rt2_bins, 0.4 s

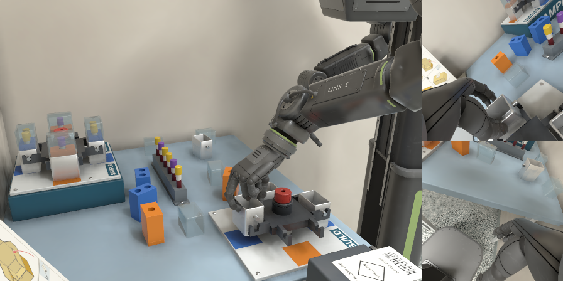R 118 -128 838, -39 22 -90, 92 1 -39, 81, tips 13 -10 103, 18 89 104, 3 90 105, -11 90 102, -24 88 86. L 319 299 907, 0 0 -100, -93 -36 1, 34, tips 14 -15 105, 20 -62 105, 5 -62 105, -9 -36 47, -19 -35 42. Base. Camera 383 956 1287, 1 -93 -36, -100 -1 0

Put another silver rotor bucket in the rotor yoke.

0 128 128 128 128 128 128 0 128 128 128 128 128 128 128 128 128 128 128 128 128 128 128 128 128 116 128 128 128 192 128 128 128 128 128 128 128 128 128 128 128 128 128 128 128 128 128 128
